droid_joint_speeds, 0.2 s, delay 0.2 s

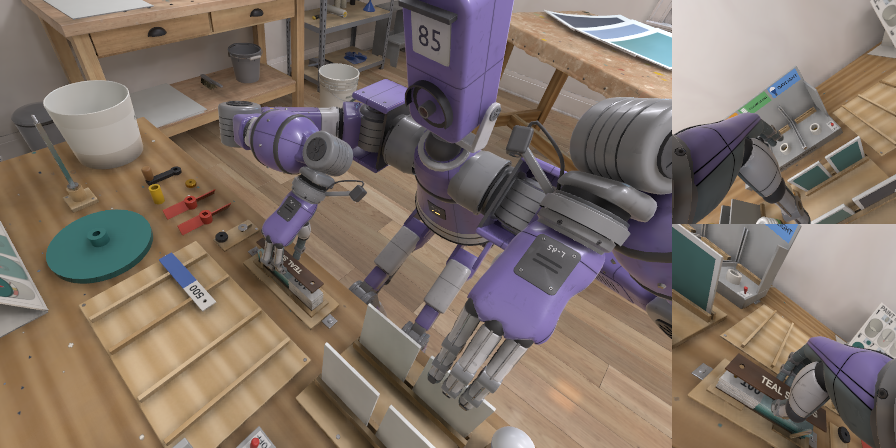R joints 127 44 -72 137 -116 103 -94, 456 -96 76, 2 0 -100, 100 -1 2, 25, tips 15 27 124, 24 67 125, 7 67 125, -10 43 55. L joints 156 55 -67 100 88 -106 44, 499 249 299, 0 0 -100, -100 0 0, 96, tips 15 12 123, 21 -106 124, 4 -106 125, -13 -107 122. Torso joints 251. Base. Camera 741 256 632, -54 -46 -71, -69 72 7

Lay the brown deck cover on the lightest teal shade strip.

[-0.11, 0.01, -0.09, 0.04, -0.16, -0.05, 0.03, 0.89, 0.000, 0.000, 0.000, 0.000, 0.000, 0.000, 0.000, 0.000, 0.000, 0.000, 0.000, 0.000, 0.00, 0.00, 0.00, 0.00, 0.00, 0.00, 0.00, 0.00, 0.000, 0.000, 0.000, 0.000, 0.000, 0.000, 0.000, 0.000, 0.000, 0.000, 0.000, 0.000, 0.000, 0.000, 0.000, 0.00]
